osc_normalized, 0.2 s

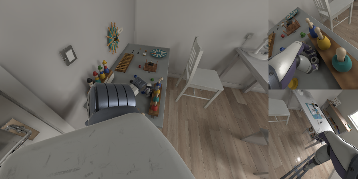R 621 66 1240, 0 0 -100, 100 0 0, 96, tips 15 -12 123, 21 106 124, 4 106 125, -13 107 122, -28 104 102. L 357 526 798, 11 -11 -99, -68 -74 0, 22, tips 15 -26 125, 24 -63 125, 6 -63 126, -10 -40 66, -21 -39 59. Base. Head 71 48. Camera 76 74 1435, 22 63 -75, 94 -33 0

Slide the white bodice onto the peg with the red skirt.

[0.000, 0.000, 0.000, 0.000, 0.000, 0.000, -1.00, 0.000, 0.000, 0.000, 0.000, 0.000, 0.000, 0.000, 0.000, 0.000, 0.000, 0.000, 0.000, 0.000, 0.000, 0.000, 0.000, 0.002, 0.004, 0.000, 0.000, 0.000, 0.86, 0.001, 0.009, 0.002, -0.006, -0.008, 0.001, -0.001, -0.014, 0.003, 0.000, 0.000, 0.000, 0.000, 0.000, 0.000, 0.000, 0.000, 0.000, 0.000, 0.000]
